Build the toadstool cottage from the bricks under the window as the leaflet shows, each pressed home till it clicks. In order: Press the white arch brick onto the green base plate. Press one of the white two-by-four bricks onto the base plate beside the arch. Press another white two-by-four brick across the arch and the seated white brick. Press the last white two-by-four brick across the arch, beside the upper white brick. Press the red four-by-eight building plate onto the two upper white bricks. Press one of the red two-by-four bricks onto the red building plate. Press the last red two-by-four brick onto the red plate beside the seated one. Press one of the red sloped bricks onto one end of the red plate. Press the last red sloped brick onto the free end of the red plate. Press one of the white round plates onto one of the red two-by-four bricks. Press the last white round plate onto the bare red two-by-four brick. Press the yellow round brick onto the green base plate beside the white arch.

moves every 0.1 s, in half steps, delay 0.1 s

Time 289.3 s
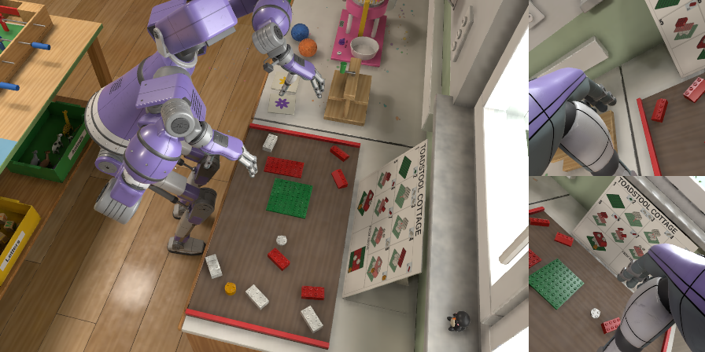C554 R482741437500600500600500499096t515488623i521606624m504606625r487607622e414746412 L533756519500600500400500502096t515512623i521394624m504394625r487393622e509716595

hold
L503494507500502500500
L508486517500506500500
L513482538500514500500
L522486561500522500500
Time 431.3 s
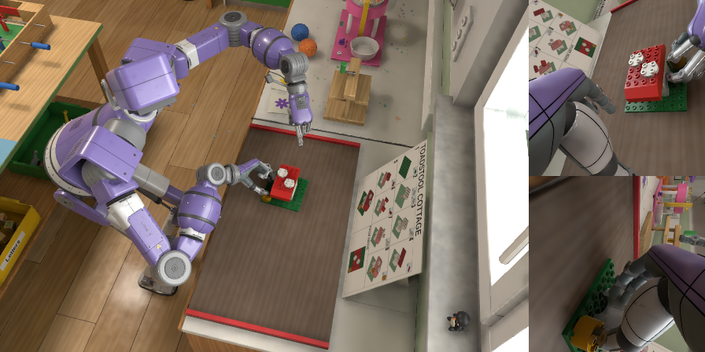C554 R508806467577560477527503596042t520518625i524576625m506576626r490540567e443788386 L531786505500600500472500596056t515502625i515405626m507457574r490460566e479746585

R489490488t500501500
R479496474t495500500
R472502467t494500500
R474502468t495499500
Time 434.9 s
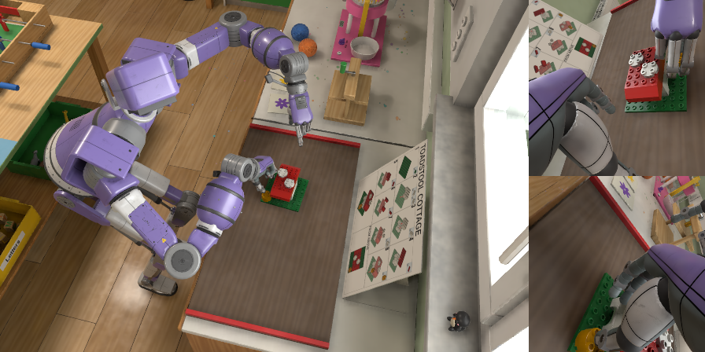C554 R505803466532594490531500595043t517518625i524576625m506576626r490541566e450778385 L531786505500600500472500596056t515502625i515405626m507457574r490460566e479746585

R488496485t499500500
hold
R500500500
hold
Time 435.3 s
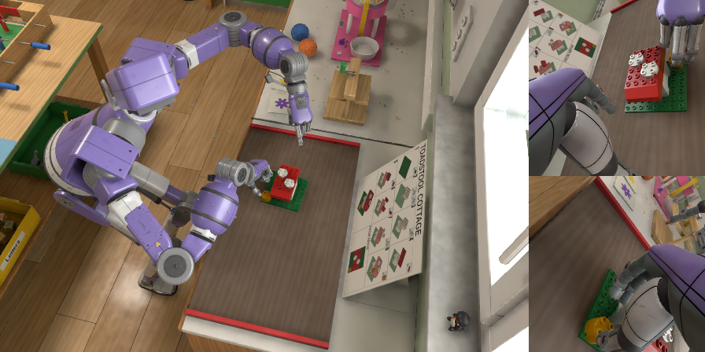C554 R503802463532594490531500595043t516518625i524576625m506576626r490541566e448778383 L531786505500600500472500596056t515502625i515405626m507457574r490460566e479746585

R499496497t499498500i500502500m501502500
R496484492t499492500i500508500m501508500
R490470483t500487500i500513500m500513500
R480452469t500484499i500516500m500516499
R469440453t500488500i500512500m500512500
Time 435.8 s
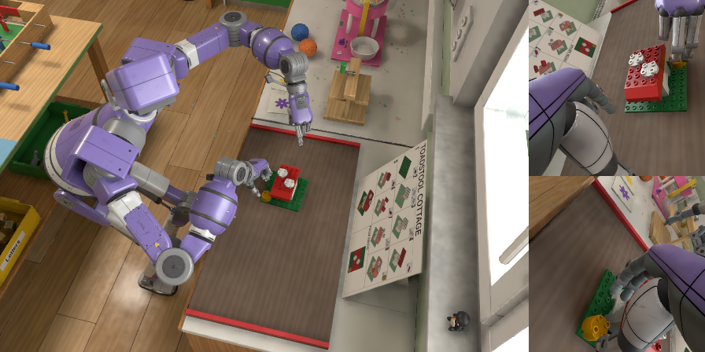C554 R502798461532594490531500595063t515508625i524586625m506586626r490541566e447774380 L531786505500600500472500596056t515502625i515405626m507457574r490460566e479746585

R461428440t500493500
R457426435m500502500e452446446
R457428432
R457430432
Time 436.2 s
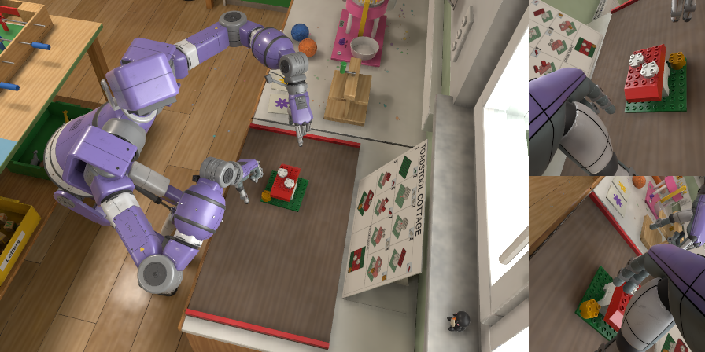C554 R493782448533594490531500595082t515498625i524595625m507595626r490541566e437763369 L531786505500600500472500596056t515502625i515405626m507457574r490460566e479746585

R459440439
R464452447
R473468458
R482482469
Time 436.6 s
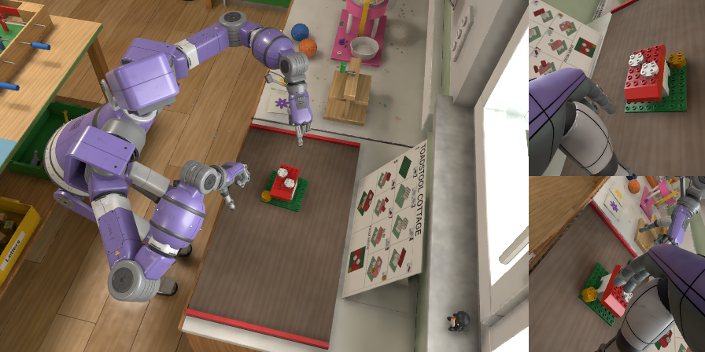C554 R485770435533594490531500595082t515498625i524595625m507595625r490541566e425757362 L531786505500600500472500596056t515502625i515405626m507457574r490460566e479746585

R491494482
hold
R500500500500500500500
hold
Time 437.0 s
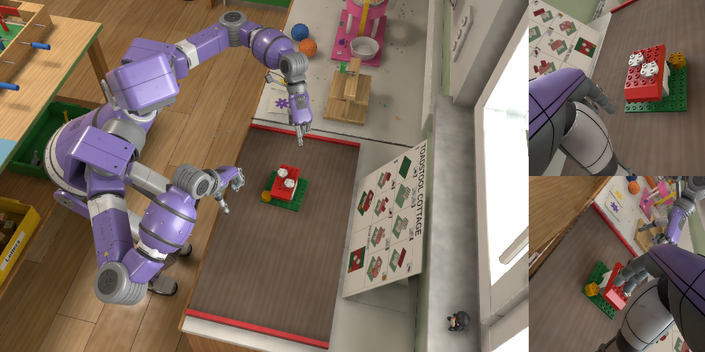C554 R483769432532594490531500595082t515498625i524595625m507595625r490541566e423756361 L531786505500600500472500596056t515502625i515405626m507457574r490460566e479746585

hold
hold
hold
hold
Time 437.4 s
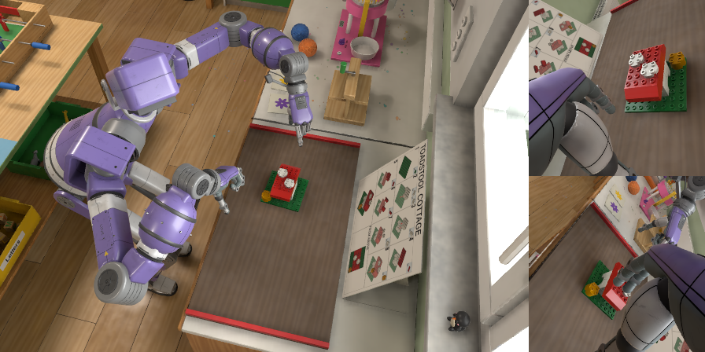C554 R483769432533594490531500595082t515498625i524595625m507595625r490541566e423756361 L531786505500600500472500596056t515502625i515405626m507457574r490460566e479746585

hold
hold
hold
hold
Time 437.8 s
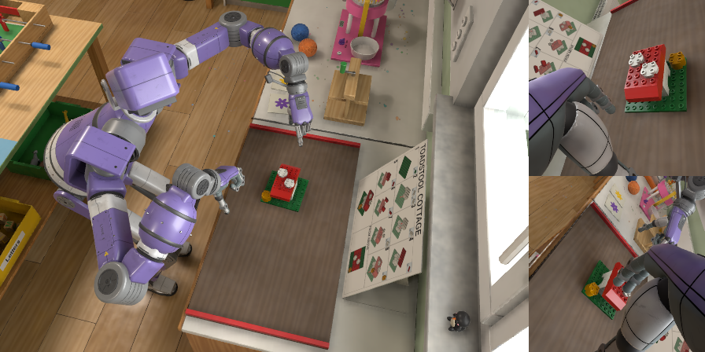C554 R483769432533594490531500595082t515498625i524595625m507595625r490541566e423756361 L531786505500600500472500596056t515502625i515405626m507457574r490460566e479746585

done
